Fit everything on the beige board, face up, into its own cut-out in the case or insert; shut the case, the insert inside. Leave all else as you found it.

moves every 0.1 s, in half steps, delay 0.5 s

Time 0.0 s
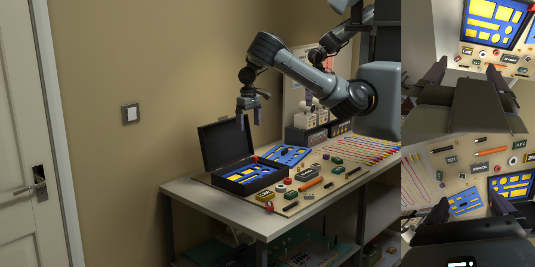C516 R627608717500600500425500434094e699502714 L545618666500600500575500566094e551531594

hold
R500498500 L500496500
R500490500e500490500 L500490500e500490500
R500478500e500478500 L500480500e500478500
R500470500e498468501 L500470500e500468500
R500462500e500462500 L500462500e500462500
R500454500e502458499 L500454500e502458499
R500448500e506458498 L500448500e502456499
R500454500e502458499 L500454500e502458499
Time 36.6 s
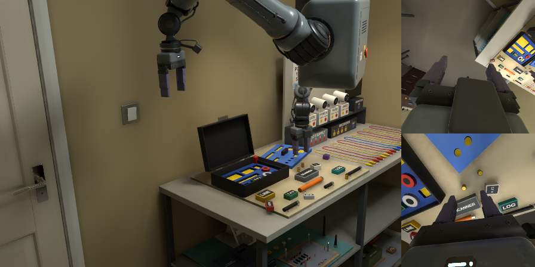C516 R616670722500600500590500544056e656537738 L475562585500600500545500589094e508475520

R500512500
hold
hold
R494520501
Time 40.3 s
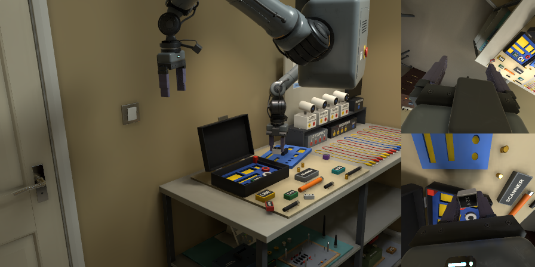C516 R583666727500600500591500459041e640547740 L475562585500600500545500589094e507475520

R482552501500522500500
R497542500502512501500
R500528500502504501500
R500516500
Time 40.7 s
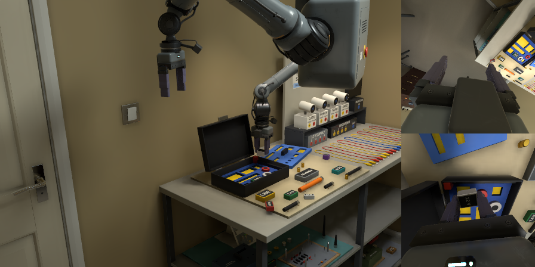C516 R566670728500600500577500436041e626554739 L475562585500600500545500589094e508475520

R500506500
R500502500
R500502500
R500502500
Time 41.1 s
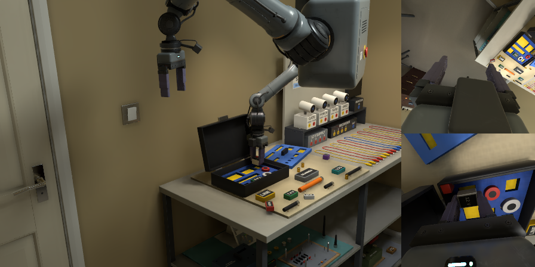C516 R562680728500600500566500425041e619562735 L475562585500600500545500589094e508475520

hold
hold
hold
R499502502
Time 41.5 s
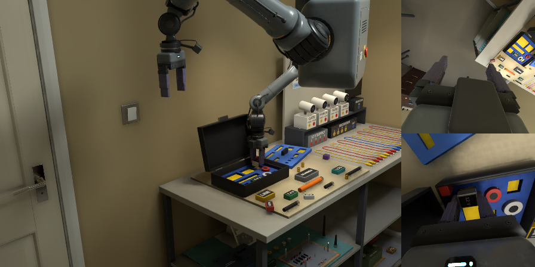C516 R562682728500600500567500425041e618563734 L475562585500600500545500589094e508475520

R497506500
R497508500
R500510500
R500510500
R500510500
R500510500500502500510
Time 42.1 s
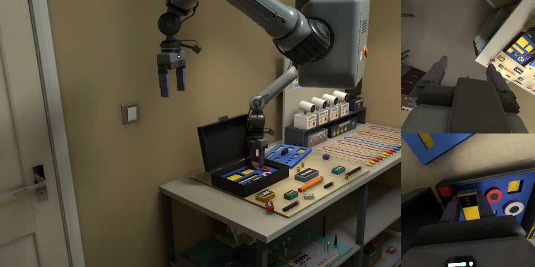C516 R562683728500600500567500425041e618564734 L475562585500600500545500589094e507475520

R500506500500500500509
R500502500500500500500
hold
hold
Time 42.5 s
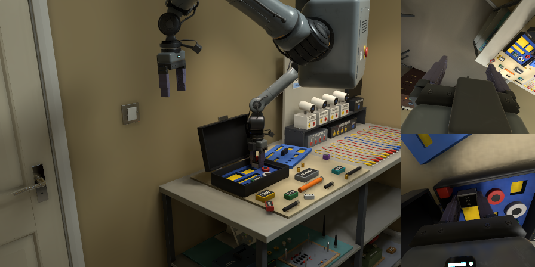C516 R561685728500600500567500425041e617565733 L475562585500600500545500589094e507475520

hold
hold
hold
R500484500
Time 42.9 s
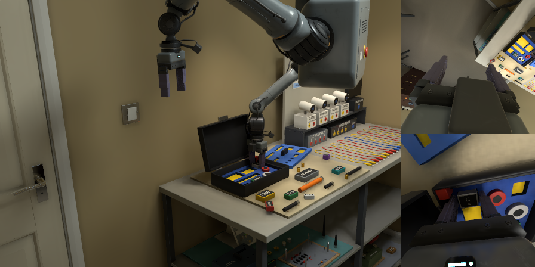C516 R561686728500600500566500425051e616566732 L475562585500600500545500589094e507475520

R503464500
R509436505500498500500e526458525
R522416507500496500500
R548416517500496500500
R572428521498496499492
R590446527498494499500
